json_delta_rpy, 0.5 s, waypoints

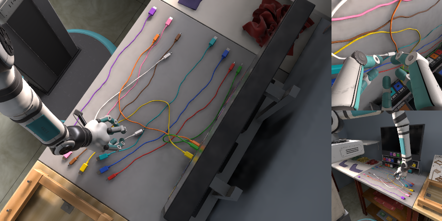R 513 -172 87, 35 44 -83, 88 16 45, 36, tips 0 -26 146, 25 -8 146, 15 21 146, -16 21 146, -25 -8 146. Base. Camera 748 -245 1274, -11 19 -98, 85 53 1

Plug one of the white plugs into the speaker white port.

{"arm": {"position": {"x": 32.4, "y": 14.2, "z": -10.0}, "rotation": {"roll": 3.0, "pitch": -2.7, "yaw": 5.6}, "thumb": {"thumb_x": 0.0, "thumb_y": -0.2, "thumb_z": -0.1}, "index": {"index_x": 0.4, "index_y": -0.3, "index_z": 0.2}, "middle": {"middle_x": 0.2, "middle_y": 0.5, "middle_z": 0.2}, "ring": {"ring_x": -0.2, "ring_y": 0.5, "ring_z": 0.2}, "little": {"little_x": -0.4, "little_y": -0.3, "little_z": 0.2}}, "base": {"forward": -0.1, "left": 0.0, "turn_left": 0.0}}
